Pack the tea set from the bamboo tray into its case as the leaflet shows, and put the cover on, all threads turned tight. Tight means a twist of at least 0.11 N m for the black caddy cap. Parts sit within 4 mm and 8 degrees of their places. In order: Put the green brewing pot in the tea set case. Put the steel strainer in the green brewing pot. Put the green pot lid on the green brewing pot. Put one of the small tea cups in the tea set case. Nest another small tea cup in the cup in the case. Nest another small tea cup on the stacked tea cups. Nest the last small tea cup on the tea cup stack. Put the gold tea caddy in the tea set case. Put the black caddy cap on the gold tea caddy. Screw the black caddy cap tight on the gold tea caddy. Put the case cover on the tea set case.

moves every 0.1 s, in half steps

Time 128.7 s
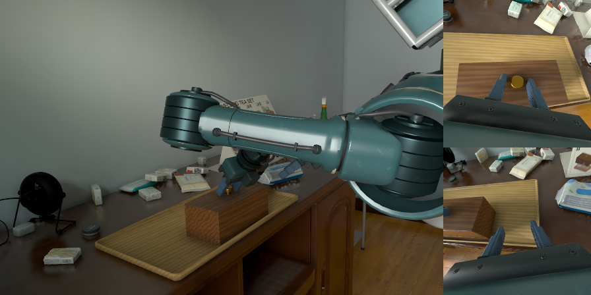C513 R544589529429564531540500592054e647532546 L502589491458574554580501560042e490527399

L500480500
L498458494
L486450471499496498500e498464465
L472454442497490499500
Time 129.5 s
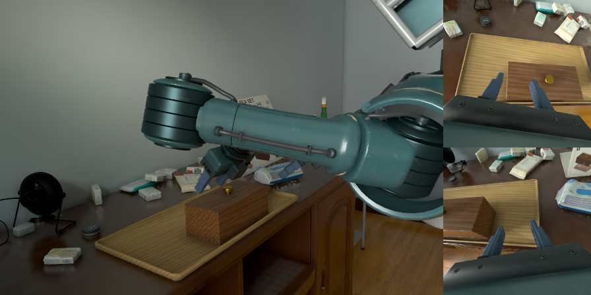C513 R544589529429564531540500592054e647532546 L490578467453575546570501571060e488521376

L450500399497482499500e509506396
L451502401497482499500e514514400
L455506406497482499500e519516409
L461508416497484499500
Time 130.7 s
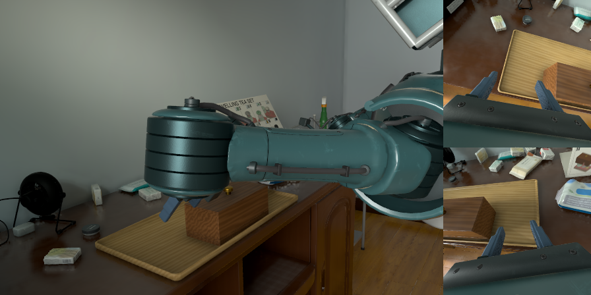C513 R544589529429564531540500592054e647532546 L477581439447577536558502582080e494526346

hold
hold
hold
hold
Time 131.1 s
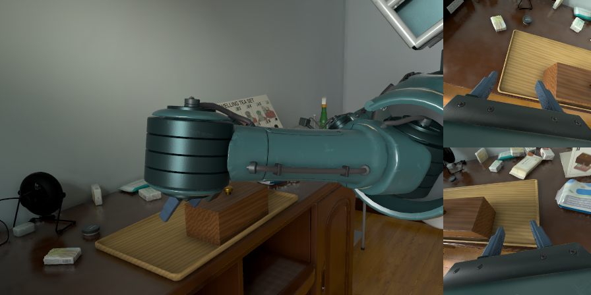C513 R544589529429564531540500592054e647532546 L477581439447577536558502582080e494526346

done
